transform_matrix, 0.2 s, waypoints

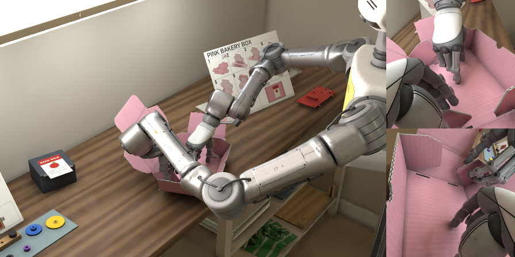R 573 -36 18, 0 0 -100, 50 87 0, 47, tips 12 8 134, 16 95 135, 7 47 79, -11 44 70. L 628 113 68, -33 -1 -94, -3 100 0, 32, tips 15 -26 134, 25 -74 135, 7 -75 135, -11 -75 132. Base. Camera 222 1409 1063, 22 -83 -52, -96 -26 2
right matrix: -0.866 0.500 0.001 0.573 0.500 0.866 0.000 -0.036 -0.001 0.000 -1.000 0.018; gripper: 0.047; thumb: 0.012 0.008 0.134; index: 0.016 0.095 0.135; middle: 0.007 0.047 0.079; ring: -0.011 0.044 0.070
left matrix: -0.944 -0.030 -0.329 0.628 -0.028 1.000 -0.012 0.113 0.330 -0.002 -0.944 0.068; gripper: 0.032; thumb: 0.015 -0.026 0.134; index: 0.025 -0.074 0.135; middle: 0.007 -0.075 0.135; ring: -0.011 -0.075 0.132
base: 0.000 0.000 0.000

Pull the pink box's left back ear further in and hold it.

right matrix: -0.864 0.503 -0.007 0.571 0.503 0.864 -0.004 -0.039 0.004 -0.007 -1.000 0.004; gripper: 0.051; thumb: 0.010 0.005 0.134; index: 0.016 0.097 0.135
left matrix: -0.944 -0.030 -0.330 0.625 -0.028 1.000 -0.012 0.112 0.330 -0.002 -0.944 0.058; index: 0.025 -0.074 0.136; ring: -0.011 -0.076 0.132
